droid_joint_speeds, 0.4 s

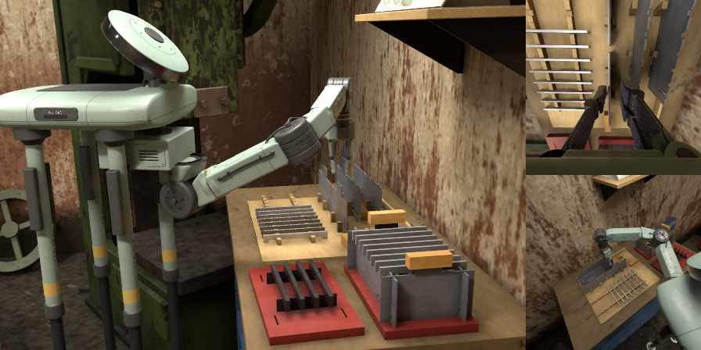R joints 12 116 -77 89 -64 103 -26, 621 309 193, 0 0 -100, 94 33 0, 23. Torso joints 612. Base. Camera 775 -1408 630, -22 94 -26, 98 22 -3

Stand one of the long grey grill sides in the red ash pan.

[-0.71, -0.04, -0.30, -0.74, -0.16, 0.02, -0.09, 0.81, 0.000, 0.000, 0.000, 0.000]
